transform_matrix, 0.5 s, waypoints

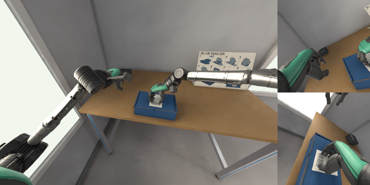R 557 -3 93, -1 0 -100, 28 96 0, 32, tips 15 24 124, 22 70 126, 4 72 127, -13 70 121, -28 72 109. L 510 181 222, 43 -8 -90, -90 -15 -42, 12, tips 15 -28 125, 15 -66 125, 6 -44 74, -10 -40 66, -21 -39 60. Base. Camera 131 16 480, 78 15 -61, 18 -98 -2
right matrix: -0.959 0.283 -0.007 0.557 0.283 0.959 0.001 -0.003 0.007 -0.001 -1.000 0.093; gripper: 0.032; thumb: 0.015 0.024 0.124; index: 0.022 0.070 0.126; middle: 0.004 0.072 0.127; ring: -0.013 0.070 0.121; little: -0.028 0.072 0.109
left matrix: 0.106 -0.897 0.430 0.510 -0.986 -0.152 -0.075 0.181 0.133 -0.416 -0.900 0.222; gripper: 0.012; thumb: 0.015 -0.028 0.125; index: 0.015 -0.066 0.125; middle: 0.006 -0.044 0.074; ring: -0.010 -0.040 0.066; little: -0.021 -0.039 0.060
base: 0.000 0.000 0.000

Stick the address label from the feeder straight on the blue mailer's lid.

right matrix: -0.957 0.289 -0.012 0.548 0.289 0.957 -0.003 -0.003 0.010 -0.006 -1.000 0.083; gripper: 0.030; index: 0.021 0.069 0.126; middle: 0.004 0.070 0.126; little: -0.028 0.073 0.109
left matrix: 0.107 -0.896 0.431 0.510 -0.985 -0.156 -0.079 0.181 0.138 -0.415 -0.899 0.222; thumb: 0.015 -0.028 0.124; index: 0.015 -0.065 0.125; middle: 0.006 -0.044 0.075; little: -0.021 -0.039 0.059
base: -0.001 0.000 0.000
